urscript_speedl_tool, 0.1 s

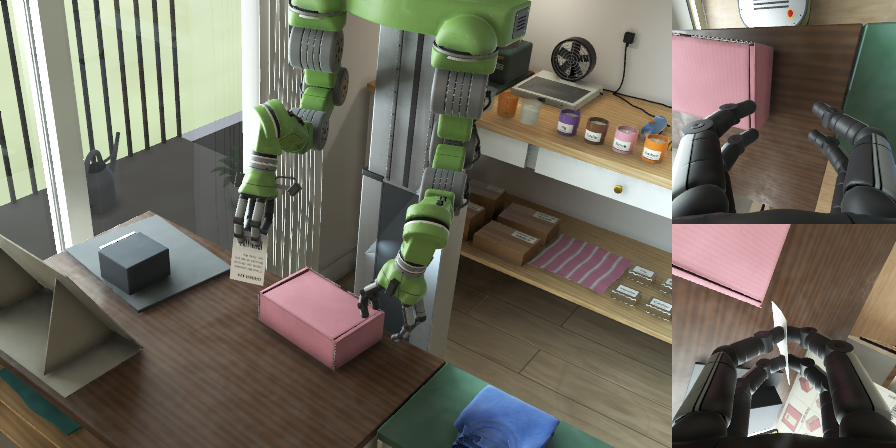R -136 887 1412, -13 91 -40, -26 -42 -87, 0, tips 18 -5 142, 18 5 144, -18 6 144, -18 -3 142. L 147 956 1243, -20 97 16, 76 26 -60, 60, tips 18 38 146, 18 -38 146, -18 -38 147, -18 38 147. Base. Camera 1968, 3 51 86, 100 -5 0

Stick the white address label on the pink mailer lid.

speedl(in_tool([0.232, -0.002, 0.009, 0.03, -0.37, 0.77]), a=5) # right
rq_move(255) # right
set_thumb([0.000, 0.000, 0.000]) # right
set_index([0.000, 0.000, 0.000]) # right
set_middle([0.000, -0.006, -0.011]) # right
set_ring([0.000, 0.000, 0.000]) # right
speedl(in_tool([0.000, 0.000, 0.000, 0.00, 0.00, 0.00]), a=5) # left
rq_move(133) # left
set_thumb([0.000, 0.000, 0.000]) # left
set_index([0.000, 0.000, 0.000]) # left
set_middle([0.000, 0.000, 0.000]) # left
set_ring([0.000, 0.000, 0.000]) # left
set_base([0.000, 0.000, 0.00])
